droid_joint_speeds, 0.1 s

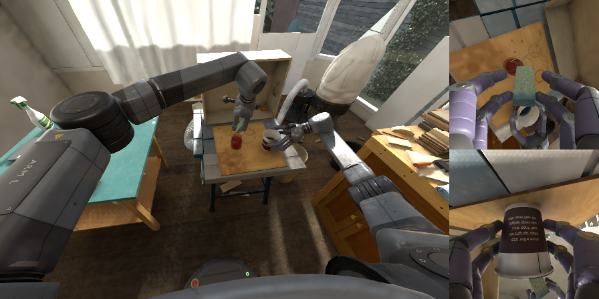R joints 38 43 -25 44 -75 85 -10, 719 -363 59, 21 79 -58, -97 26 0, 68, tips 22 -45 175, 22 42 176, -22 45 176, -22 -48 176. L joints 93 3 -88 63 -110 79 41, 716 -173 223, 42 -3 -91, 84 -36 40, 60, tips 22 40 176, 22 -40 176, -22 -30 177, -22 30 177. Torso joints 680. Camera 130 -11 662, 68 -9 -73, -14 -99 0

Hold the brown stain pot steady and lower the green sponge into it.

[0.00, 0.00, 0.00, 0.01, 0.00, 0.00, 0.01, 0.65, 0.000, 0.000, 0.000, 0.000, 0.000, 0.000, 0.000, 0.000, 0.000, 0.000, 0.000, 0.000, -0.13, -0.09, 0.24, -0.27, 0.22, -0.08, 0.28, 0.60, 0.000, 0.000, 0.000, 0.000, 0.000, 0.000, 0.000, 0.000, 0.000, 0.000, 0.000, 0.000, 0.000]
